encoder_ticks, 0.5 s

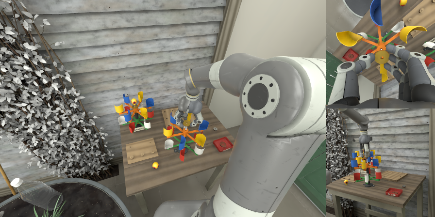R joints 26 11 28 112 -25 69 -74, 519 -2 277, 0 -1 -100, 49 87 -1, 36, tips 0 -27 175, 30 23 176, 0 33 179, -30 22 176. Torso joints 786. Base. Camera 23 154 842, 74 -3 -68, -4 -100 0
2340,2173,2370,3321,1758,2833,1204,36,0,-27,175,30,23,176,0,33,179,-30,22,176,786,0,0,2048

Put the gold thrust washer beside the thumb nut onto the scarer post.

2341,2179,2369,3334,1768,2809,1208,22,0,-19,172,30,23,176,0,21,176,-30,22,176,786,0,0,2048
